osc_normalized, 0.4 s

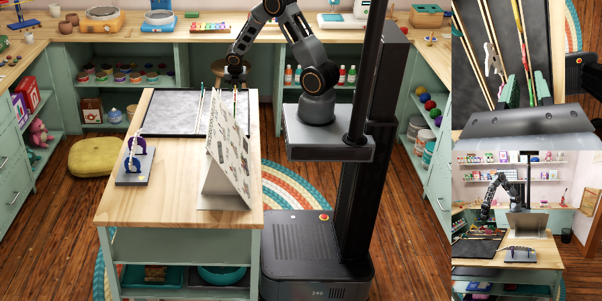R 366 -309 906, 0 -30 -95, -100 1 0, 30. Base. Camera 363 1639 1879, 2 -83 -56, -100 -2 -1

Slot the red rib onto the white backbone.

[0.010, -0.009, -0.018, 0.000, 0.000, 0.000, 0.37, 0.000, 0.000, 0.000]
